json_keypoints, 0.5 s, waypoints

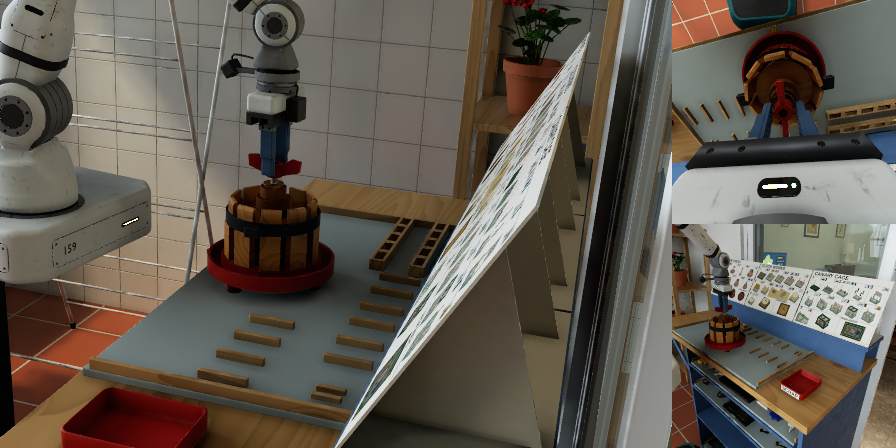R 447 127 211, 1 0 -100, -3 100 0, 33. Base. Camera 1110 -1098 604, -39 86 -33, 90 43 6
{"arm": {"points": [446.6, 127.5, 331.1, 448.1, 100.7, 211.2, 446.7, 153.9, 211.1]}, "base": [0.0, 0.0, 0.000]}

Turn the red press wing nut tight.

{"arm": {"points": [447.2, 156.6, 349.2, 448.4, 145.6, 229.2, 447.8, 167.2, 229.2]}, "base": [0.1, 0.0, 0.000]}
